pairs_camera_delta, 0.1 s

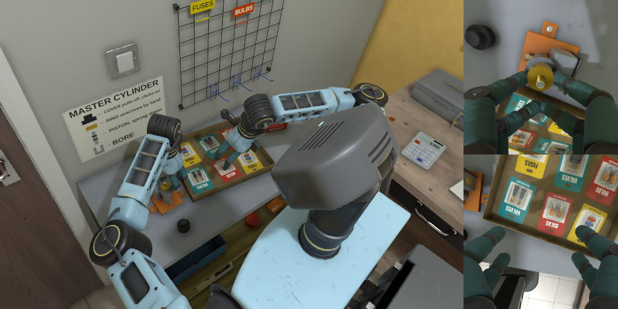R 3 -4 1019, -29 45 84, 66 -55 52, 78, tips 18 -47 131, 19 47 131, -19 47 131, -19 -47 131. L -182 78 1017, -7 64 76, -81 -49 33, 22, tips 18 19 131, 19 -20 131, -19 -6 126, -19 6 126. Base. Camera 933, 8 -64 -76

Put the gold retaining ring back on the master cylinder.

R: position x=+0 y=+0 z=+0 grip=-1 thumb thumb_x=+0 thumb_y=+0 thumb_z=+0 index index_x=+0 index_y=+0 index_z=+0 middle middle_x=+0 middle_y=+0 middle_z=+0 ring ring_x=+0 ring_y=+0 ring_z=+0 | L: position x=+8 y=+9 z=-6 rotation rx=-3.0 ry=+24.3 rz=+29.0 grip=-15 thumb thumb_x=+0 thumb_y=-16 thumb_z=-6 index index_x=-1 index_y=+23 index_z=-10 middle middle_x=+0 middle_y=+9 middle_z=-4 ring ring_x=+0 ring_y=-8 ring_z=-4 | base forward=+0 left=+0 turn_left=+0.0
